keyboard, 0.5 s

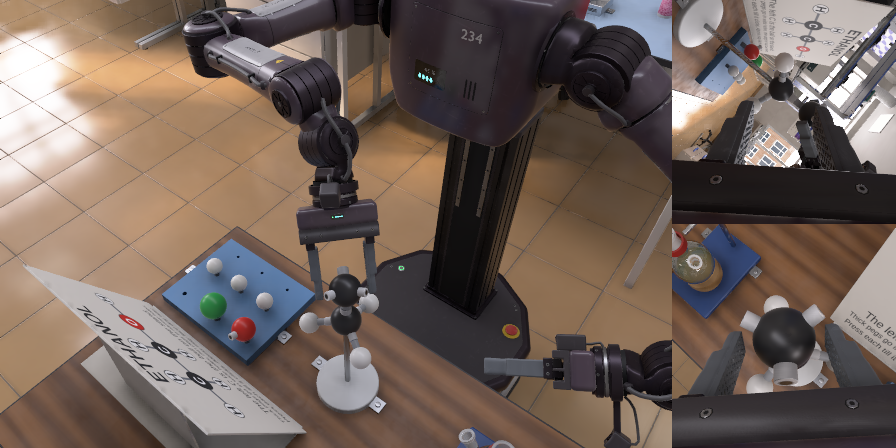R -5 660 508, 9 79 -60, -99 4 -10, 64. L 198 702 401, -93 28 23, -35 -82 -46, 47. Base. Camera 1653, -2 72 69, 100 3 0

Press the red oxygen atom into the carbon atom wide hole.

R> a59 r7 w68 i1 e1 j1
